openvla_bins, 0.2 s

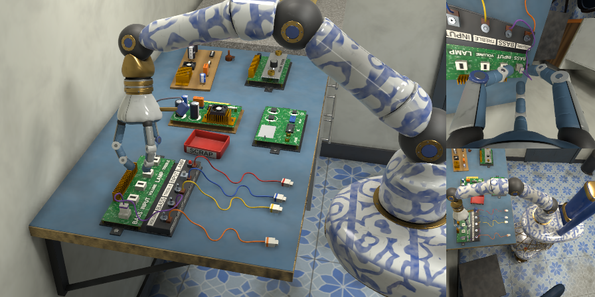R -171 32 1201, 1 98 20, -49 18 -85, 28, tips 0 -22 147, 19 11 147, -19 11 146. Base. Camera 830, 1 -83 -56

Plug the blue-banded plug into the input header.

146 125 130 141 153 121 51 128 128 128 128 128 128 128 128 128 128 128 128
